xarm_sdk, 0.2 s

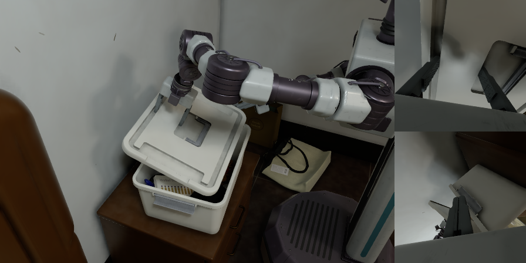R 518 -157 167, 77 60 -23, -44 23 -87, 0. L 645 186 328, 35 3 -94, -93 -8 -35, 85. Camera 161 1020 1072, 32 -69 -65, -91 -41 0
right.set_servo_cartesian([518.2, -156.6, 166.7, -104.6, 26.2, -58.4])
right.set_gripper_position(0)
left.set_servo_cartesian([645.4, 185.8, 328.3, -159.3, -0.1, -85.3])
left.set_gripper_position(697)

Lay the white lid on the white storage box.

right.set_servo_cartesian([518.3, -156.7, 166.7, -104.6, 26.2, -58.4])
left.set_servo_cartesian([626.4, 189.0, 293.9, -165.9, 0.3, -84.8])
left.set_gripper_position(620)
